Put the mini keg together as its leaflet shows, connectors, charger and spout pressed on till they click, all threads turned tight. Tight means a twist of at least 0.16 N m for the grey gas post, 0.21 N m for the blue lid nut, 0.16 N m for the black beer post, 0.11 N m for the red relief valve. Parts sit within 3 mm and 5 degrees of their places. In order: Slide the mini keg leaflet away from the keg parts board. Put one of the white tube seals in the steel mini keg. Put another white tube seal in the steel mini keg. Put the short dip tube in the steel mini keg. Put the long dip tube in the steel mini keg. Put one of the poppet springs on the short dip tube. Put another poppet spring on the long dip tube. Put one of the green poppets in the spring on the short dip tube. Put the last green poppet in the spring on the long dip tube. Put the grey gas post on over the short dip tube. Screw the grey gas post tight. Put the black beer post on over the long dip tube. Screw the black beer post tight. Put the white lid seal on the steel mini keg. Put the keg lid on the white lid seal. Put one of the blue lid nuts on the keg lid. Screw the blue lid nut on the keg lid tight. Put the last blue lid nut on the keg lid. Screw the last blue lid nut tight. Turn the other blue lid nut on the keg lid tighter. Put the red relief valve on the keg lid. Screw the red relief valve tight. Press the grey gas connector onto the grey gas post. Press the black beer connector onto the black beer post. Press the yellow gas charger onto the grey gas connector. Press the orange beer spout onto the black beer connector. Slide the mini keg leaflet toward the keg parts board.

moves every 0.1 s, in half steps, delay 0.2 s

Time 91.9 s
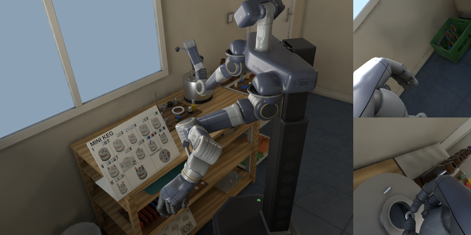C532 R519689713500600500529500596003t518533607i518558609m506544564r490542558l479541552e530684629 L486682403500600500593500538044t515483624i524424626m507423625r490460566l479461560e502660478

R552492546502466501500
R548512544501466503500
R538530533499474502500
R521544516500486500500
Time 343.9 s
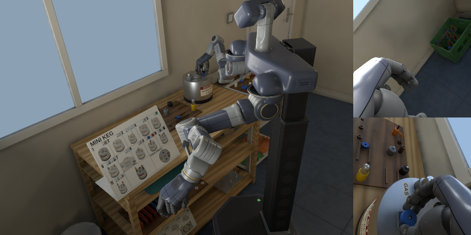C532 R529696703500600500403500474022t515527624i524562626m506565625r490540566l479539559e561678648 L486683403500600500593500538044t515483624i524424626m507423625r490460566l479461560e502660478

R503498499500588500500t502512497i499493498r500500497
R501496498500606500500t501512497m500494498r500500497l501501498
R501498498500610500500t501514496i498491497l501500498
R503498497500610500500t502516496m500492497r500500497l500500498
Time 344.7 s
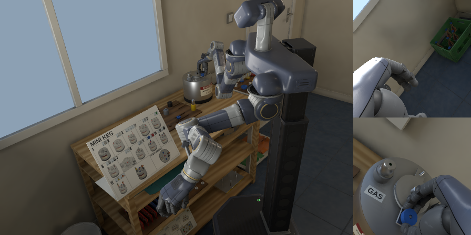C532 R529696704499600500457500590019t515529624i525562626m507564625r490540559l479540553e553698627 L486682403500600500593500538044t515483624i524424626m507423625r490460566l479461560e502660478

R503498497499610497500
R503498499498610499500r499501499l500501499
R503496499500610500500
R503496497500610500500
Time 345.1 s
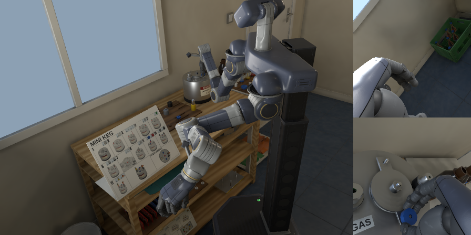C532 R529696704499600500537500593019t515529624i525563626m507564625r490541557l479541552e545696626 L486682403500600500593500538044t515483624i524424626m507423625r490460566l479461560e502660478

R503496497500608500500r500501499l500501499
R505496498500600500500e430432527
R505496498500594500500e413418513
R502496496498568499500e427426506
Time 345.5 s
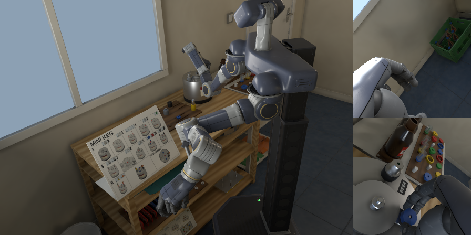C532 R529696704499600500589500546019t516529624i525562626m507564625r490542556l478542551e532684631 L486682403500600500593500537044t515483624i524424626m507423625r490460566l479461560e502660478

R500496496499530497500
hold
R502496496502500501500
hold
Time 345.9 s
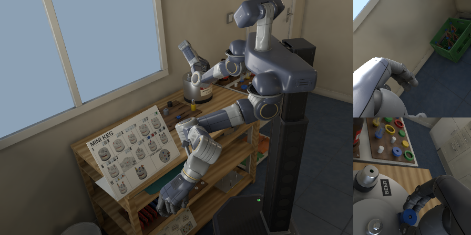C532 R529696704500600500600500507019t516529624i525562626m507564625r490542556l478542551e523674632 L486682403500600500593500537044t515483624i524424626m507423625r490460566l479461560e502660478

hold
R502498496500500500500
hold
hold
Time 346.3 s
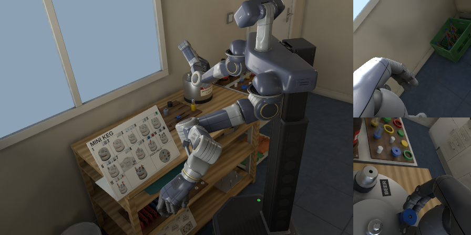C532 R529696704500600500600500507019t516529624i525562626m507564625r490542556l478542551e523674632 L486682403500600500593500538044t515483624i524424626m507423625r490460566l479461560e502660478

hold
R502496496500496500500t501510498i498494498m500495498r500501500
R502496496500492500500t500502500i500499500m500499500r500501500e493502492
R502496496502490501500t500499500i500501500m500501500r500499500e490502489
R502496496501484503500t500498500i500502500m500502500r500499500e489506482
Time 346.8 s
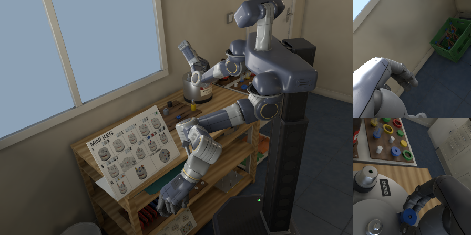C532 R529696704500600500600500508020t516529624i525563626m507564625r490542556l478542551e522675631 L486682403500600500593500538044t515483624i524424626m507423625r490460566l479461560e502660478

R503498499499448502500t500496499i500503499m500503499e488530459
R503500499500408500500t500494500i499506500m500505500r500500501l500499501
R503498497503392499500t499496500i499506499m500505500r500498503l501497503
R505496498503390499500i499504499m500502500r500499506l501498505
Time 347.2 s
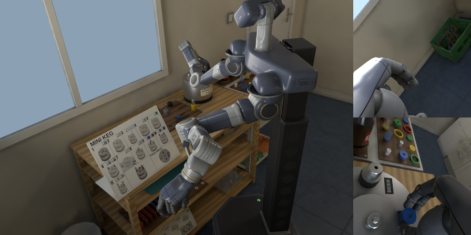C532 R529696704499600499594501535027t516526624i525567626m507568625r490542556l478542551e521681624 L486683403500600500593500538044t515483624i524424626m507423625r490460566l479461560e502660478

R504498500502390501500r500499504l500499503
R503498499500390500500i500499500r500500503l500501504
R503498499500390500500r500500502l500500503
R503498499502390501500r500500502l500500503
